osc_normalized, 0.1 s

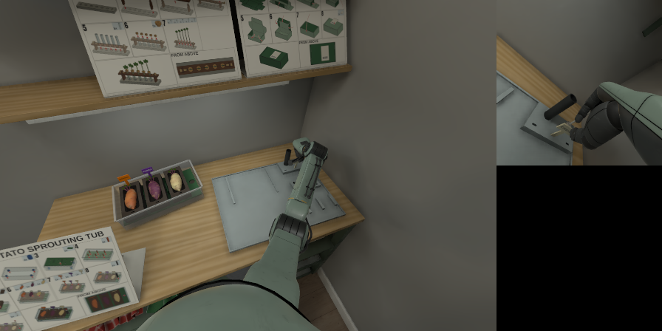R 741 -475 120, 22 -26 -94, 96 -10 25, 4, tips 20 39 148, 21 73 150, 8 52 89, -13 49 80. Base. Camera 108 -22 798, 68 -19 -71, -27 -96 0

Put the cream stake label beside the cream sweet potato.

[-0.005, 0.000, -0.046, 0.010, -0.017, 0.014, 0.93, 0.000, 0.000, 0.000, 0.000, 0.000, 0.000, 0.000, 0.000, 0.000, 0.000, 0.000, 0.000, 0.000, 0.000, 0.000]
